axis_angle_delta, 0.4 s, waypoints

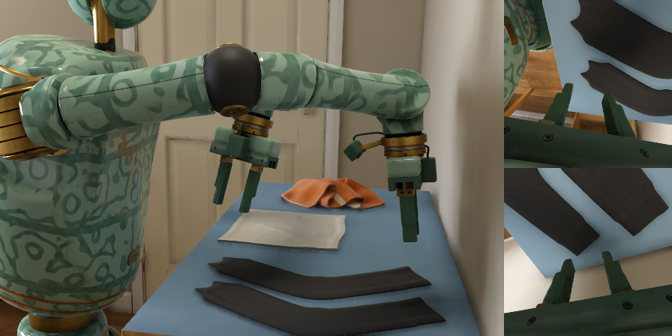R 664 -92 925, 13 -8 -99, 13 99 -7, 40. L 365 -55 946, -21 -20 -96, 95 -28 -15, 42. Base. Camera 591 -1036 1217, -19 96 -21, 98 19 1

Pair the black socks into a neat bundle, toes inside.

right position: 0.0 0.1 -0.4
left position: -2.6 -3.9 -1.8; rotation: 0.43 -0.61 -0.66 22.8
base: 0.0 0.0 0.0
